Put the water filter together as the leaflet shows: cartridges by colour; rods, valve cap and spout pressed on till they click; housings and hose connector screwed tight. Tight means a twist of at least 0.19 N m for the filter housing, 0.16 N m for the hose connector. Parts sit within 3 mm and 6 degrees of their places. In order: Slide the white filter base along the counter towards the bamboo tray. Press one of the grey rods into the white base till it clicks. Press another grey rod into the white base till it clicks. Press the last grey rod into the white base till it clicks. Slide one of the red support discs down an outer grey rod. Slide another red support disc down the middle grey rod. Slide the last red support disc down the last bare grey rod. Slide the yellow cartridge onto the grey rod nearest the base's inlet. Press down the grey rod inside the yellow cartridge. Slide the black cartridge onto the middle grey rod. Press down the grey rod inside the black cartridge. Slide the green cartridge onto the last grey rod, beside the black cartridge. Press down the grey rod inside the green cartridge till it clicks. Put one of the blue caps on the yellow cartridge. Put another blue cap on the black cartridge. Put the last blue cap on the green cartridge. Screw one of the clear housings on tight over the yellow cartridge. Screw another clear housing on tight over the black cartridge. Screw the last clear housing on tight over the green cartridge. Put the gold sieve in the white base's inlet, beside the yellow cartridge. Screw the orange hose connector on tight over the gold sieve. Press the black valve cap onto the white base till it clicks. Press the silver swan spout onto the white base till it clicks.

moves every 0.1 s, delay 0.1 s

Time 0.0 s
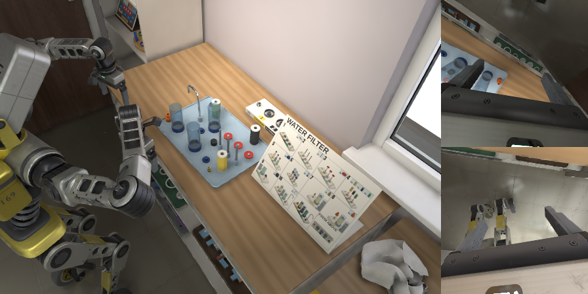C548 R433724435500600500581500442110e448670364 L399711504500600500419500558110e330669520

hold
R500497500 L500497500
R500491500e500491500 L500491500e500491500
R500483500e500482500 L500483500e500482500
R500477500e500477500 L500477500e500477500
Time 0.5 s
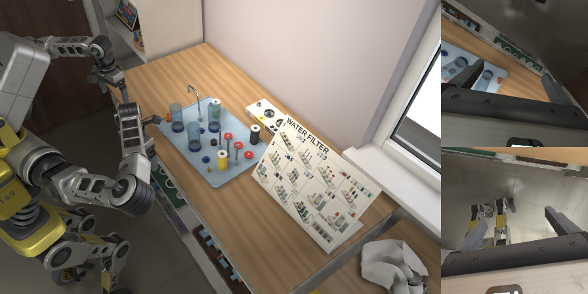C548 R433721435500600500581500442110e448669364 L399707504500600500419500558110e330668519

R500474500e499477500 L500474500e500477499
R500476500e499478500 L500476500e500479499
R500480500e500480500 L500480500e500480500
R500483500e501481500 L500483500e500481501
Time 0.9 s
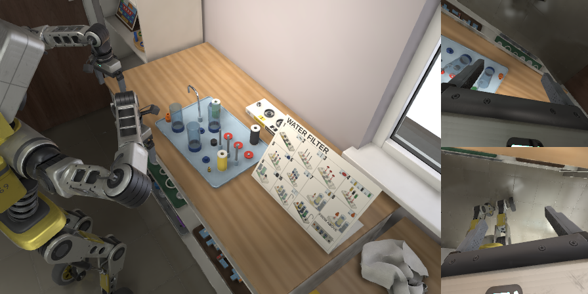C548 R433710435500600500581500442110e447659364 L399697504500600500419500558110e330658519

R500488500e502484500 L500488500e500484502
hold
hold
hold
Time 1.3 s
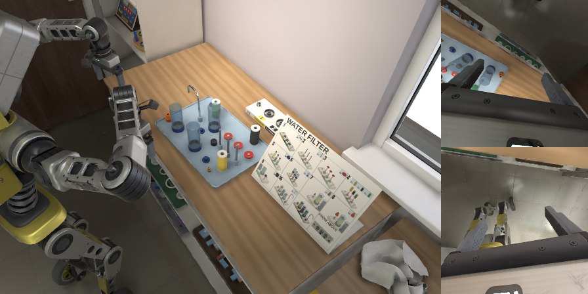C548 R433706435500600500581500442110e448652364 L399693504500600500419500558110e330652520

hold
hold
B500500502
B500500511
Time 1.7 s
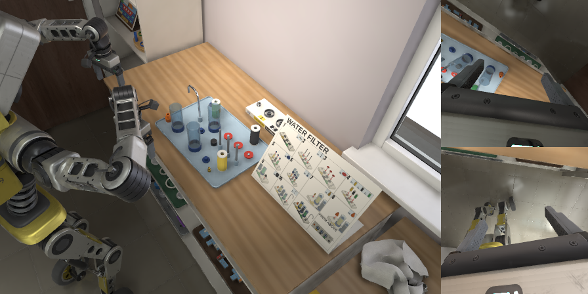C548 R433706435500600500581500442110e448653364 L399693504500600500419500558110e330652520

B500500525
B500500540
R499500501 L499500501 B500500553
B500500562
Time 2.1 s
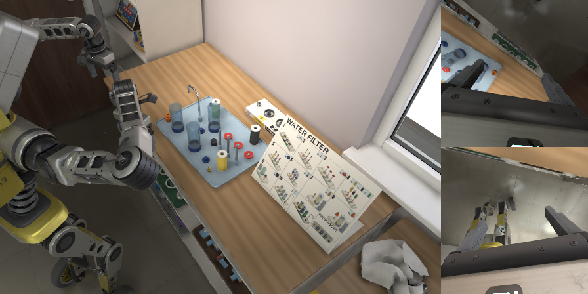C548 R431706444500600500586500449110e451653372 L391693509500600500414500551110e323652519

B500500569
R500500501 L499500500 B500500572
B500500572
B500500569
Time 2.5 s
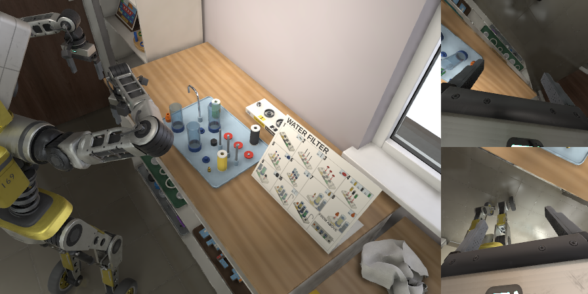C548 R424706464500600500595500468110e458652397 L371693519500600500405500532110e303652515

B500500563
B500500553
B500500541
R501500499 L501500500 B500500527
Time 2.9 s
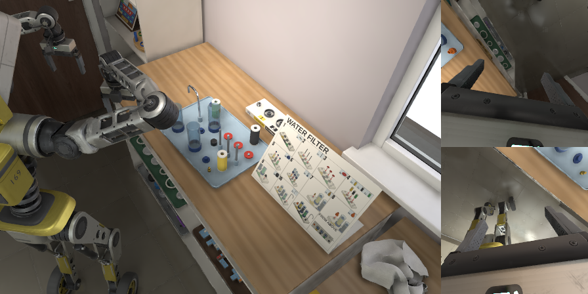C548 R414706479500600500599500486110e459652421 L352693524500600500401500514110e285652507

B500500513
R501500499 L502500499 B504500503
B514500499
B525500499
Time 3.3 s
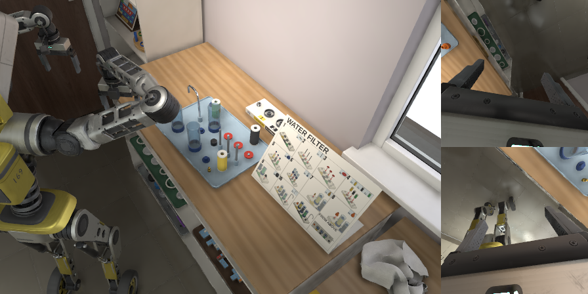C548 R412706483500600500599500489110e459652428 L349693525500600500401500511110e280652505

B536500500
B546500501
L500500501 B554500501
R500500501 B559500500
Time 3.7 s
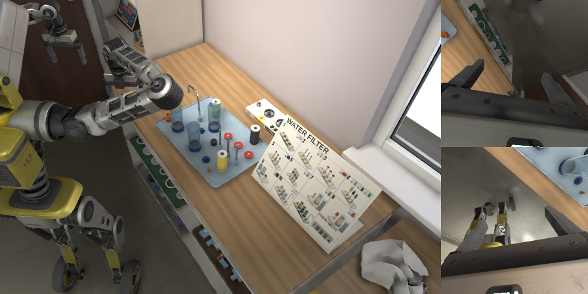C548 R414706500500600500599500489110e461653442 L350693542500600500401500511110e282652520

B563500500
B566500501
B566500501
B563500500
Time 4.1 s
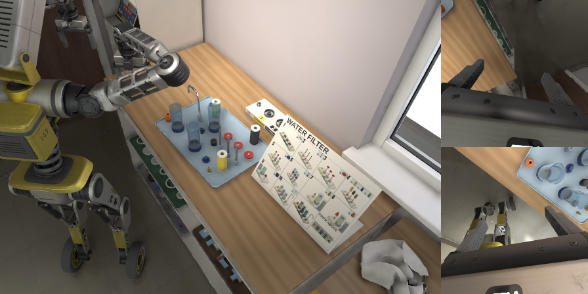C548 R417706528500600500599500489110e464653470 L353693570500600500401500510110e285652547

B559500500
B553500500
B545500500
B536500500
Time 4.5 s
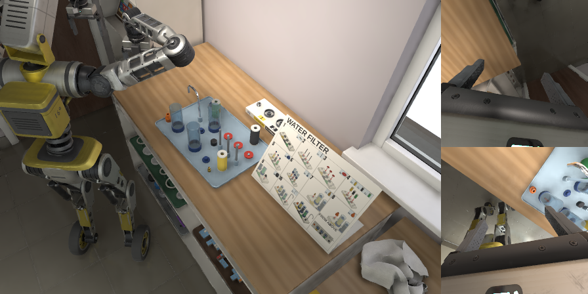C548 R419706553500600500599500489110e466652496 L356693596500600500401500510110e288652573

B526500501
B515500501
B505500499
B500500496
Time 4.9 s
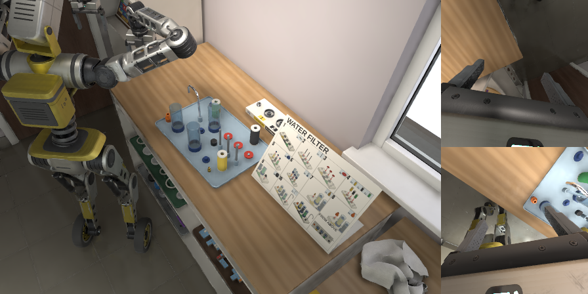C548 R420706563500600500599500490110e468652508 L357693606500600500401500510110e289652585

B499500491
B500500486
B501500481
B501500476
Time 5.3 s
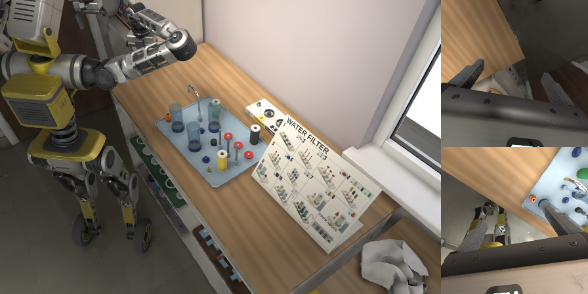C548 R422706560500600500599500486110e468652505 L360693604500600500401500514110e291652586

B500500471
B500500466
L501500500 B500500462
B500500457
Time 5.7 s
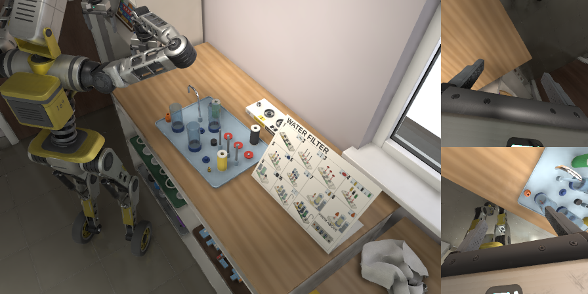C548 R428706552500600500597500477110e468653494 L370693602500600500403500523110e299652590

R501500499 B500500453
B500500448
B500500444
B500500441
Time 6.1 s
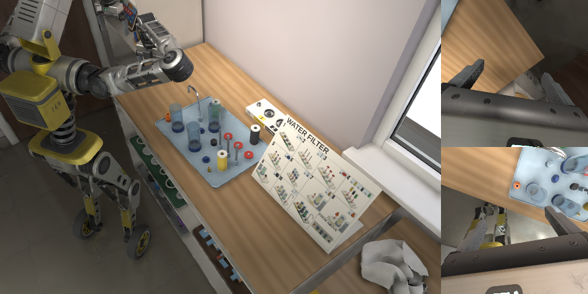C548 R435706538500600500593500463110e466653476 L385693597500600500407500537110e312652595

B500500437
B500500433
B500500430
B500500428
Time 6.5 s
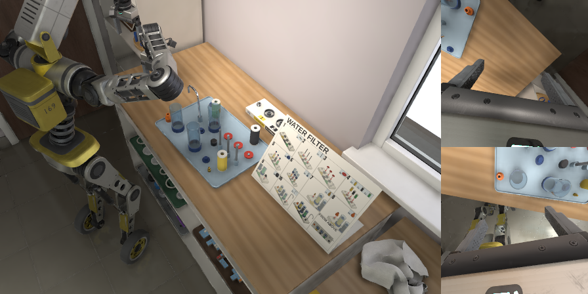C548 R441706520500600500584500446110e460653453 L404693587500600500416500554110e331652599

B500500425
L500500499 B500500422
B500500420
B500500418
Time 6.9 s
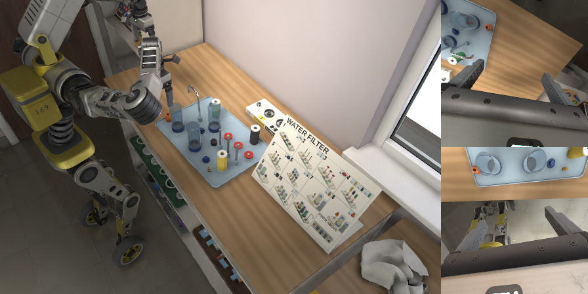C548 R443706497500600500569500428110e447653427 L423693570500600500431500572110e355652599

B500500417
B500500416
B500500415
B500500414
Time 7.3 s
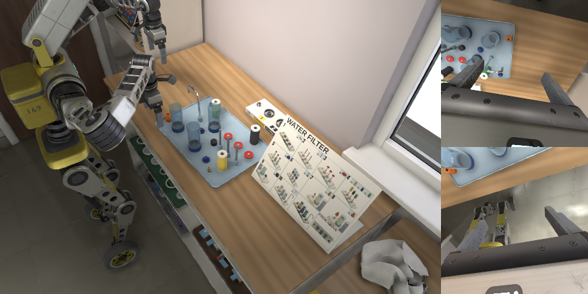C548 R440706471500600500549500413110e426653404 L438693548500600500451500587110e379652593

B500500413
B500500413
B500500414
B500500415
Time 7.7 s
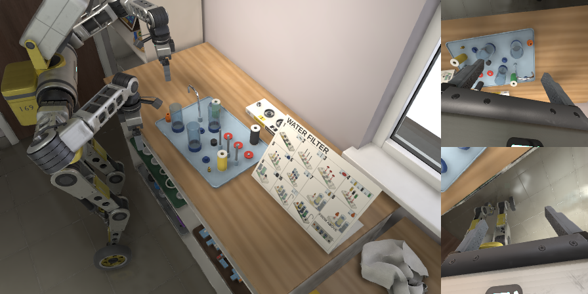C548 R429706447500600500524500403110e398653385 L448693521500600500476500597110e403652580

B500500416
B500500417
B500500418
B500500419
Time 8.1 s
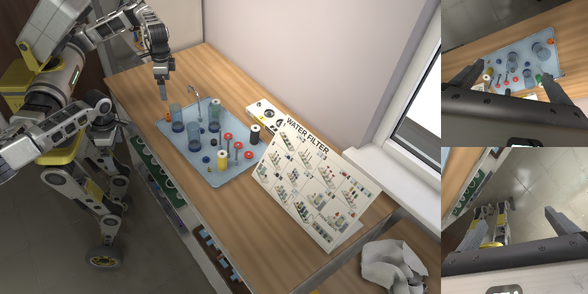C548 R414706426500600500499500400110e368653375 L450693493500600500501500600110e422652562

B500500422
B500500425
B500500427
B500500430
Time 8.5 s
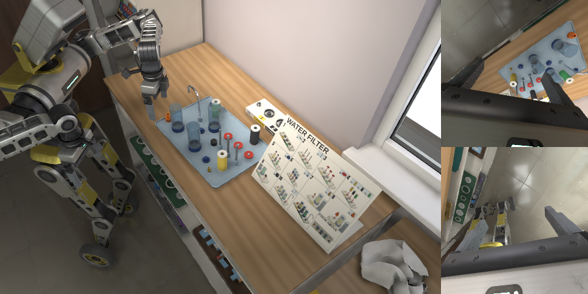C548 R395706412500600500476500403110e338653372 L446693468500600500524500597110e435652541

B500500433
B500500436
B500500440
B500500444
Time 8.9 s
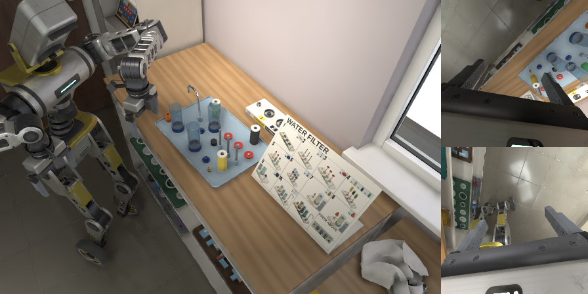C548 R377706403500600500457500410110e312653376 L438693448500600500543500590110e441652521

B500500448
B500500452
L501500500 B500500457
B500500461
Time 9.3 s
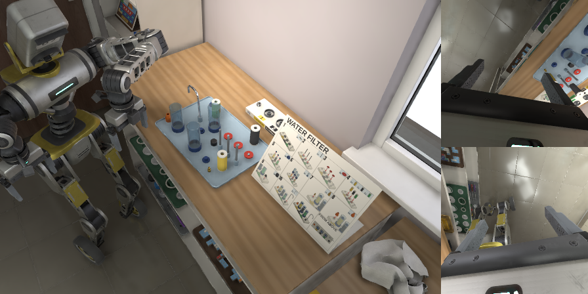C548 R361706399500600500443500418110e293653382 L429693434500600500557500582110e444652505

R501500500 B500500466
L500500501 B500500471
B500500476
B500500480
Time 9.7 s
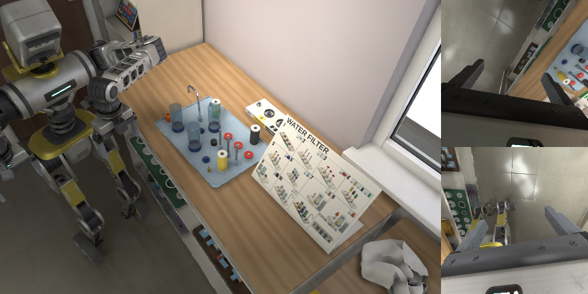C548 R352706397500600500436500424110e281653388 L423693426500600500564500577110e444652494

B500500485
R501500500 L501500500 B500500491
B500500496
hold
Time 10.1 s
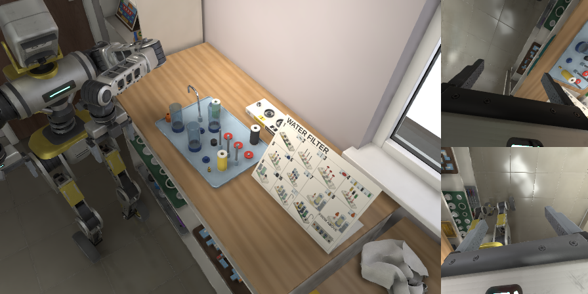C548 R348706397500600500433500426110e276653391 L420693423500600500567500574110e444652490

hold
hold
L506502506499495501500
L512505512499489502496
L518506516499484503500
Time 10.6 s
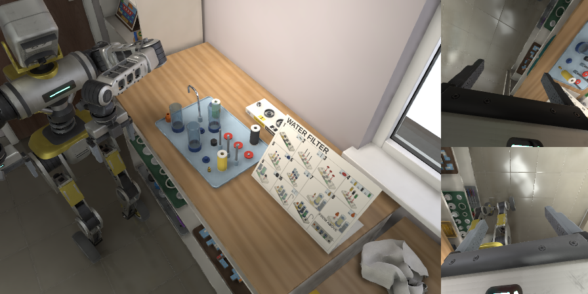C548 R348706397500600500433500426110e276652391 L421693424500600500565501576110e445652491

L520507518498482504497
L520507518498482504500
L521508519498482504500
L521507519498482504500
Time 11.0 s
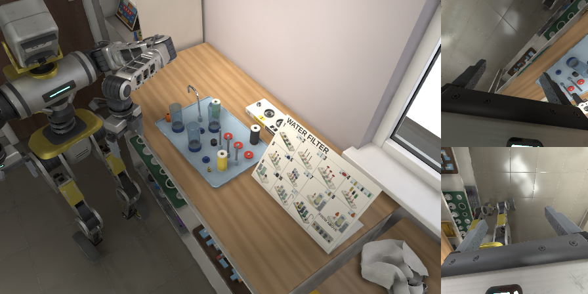C548 R348706397500600500433500426110e276652391 L429696431495600496544506590103e452655501

L521507519498482504495
L521507518498481504500
L521508518498481504500
L521508519498482504500e507505529
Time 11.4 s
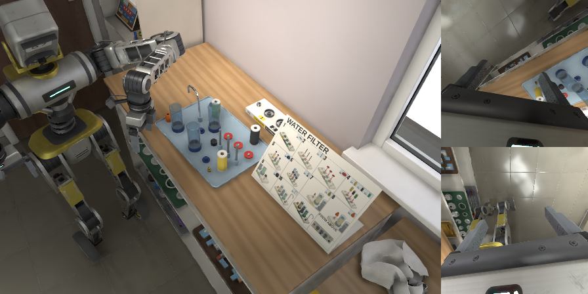C548 R348706397500600500433500426110e276652391 L439699439491599491517511598098e458658514

L521507519498482504495
L521506518498482504500
L521508518498482504500
L521508518498482504500
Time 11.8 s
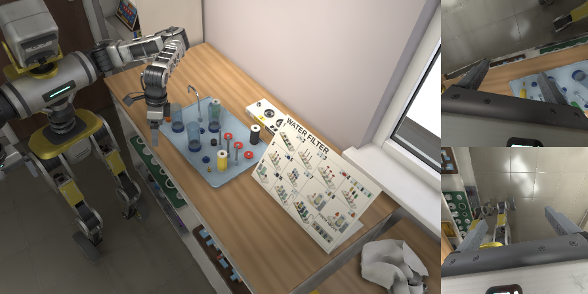C548 R348706397500600500433500426110e276652391 L448703447488598485489514598093e461661527

L521507519498482504495
L522506519498482503500
L522507518498482503500
L521508518498482504500
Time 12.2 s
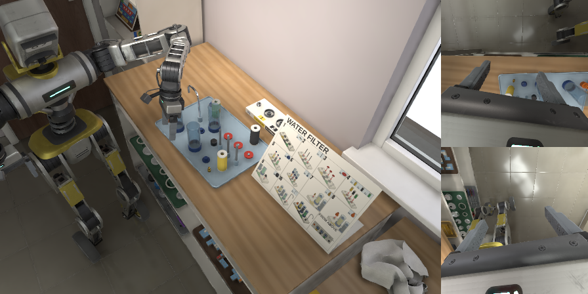C548 R348706397500600500433500426110e276652391 L457706455488597478461516591088e462665539

L522507518498481504496
L522507519498481504500
L522507519498482504497
L522507518498482504500e495504519
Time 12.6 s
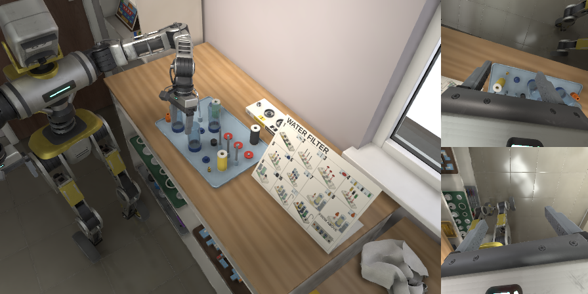C548 R348706397500600500433500426110e276652391 L467709463489595471437515576084e460669549

L522507518499482504500e494503519
L522507519498482504500
L522507519498482503495
L522507519498481503500
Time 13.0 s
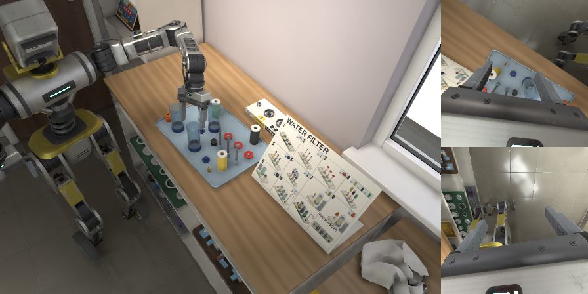C548 R348706397500600500433500426110e276653391 L476712471492594466418513555081e458672558

L522507519498481504500
L523508519498482504500
L523508518498482503496
L522508518498482503500
